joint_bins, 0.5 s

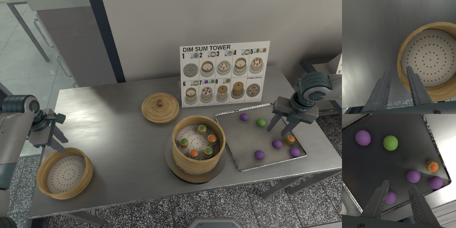R joints 113 39 -110 119 -77 77 -81, 516 -170 115, 0 0 -100, -39 -92 0, 44. L joints 85 87 -78 87 89 -97 -81, 464 700 96, 0 0 -100, -99 -16 0, 34. Torso joints 580. Base. Camera 122 256 802, 57 1 -82, 0 -100 -1

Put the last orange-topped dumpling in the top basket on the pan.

121 162 114 128 111 126 96 87 128 128 128 127 128 128 127 68 128 128 128 128
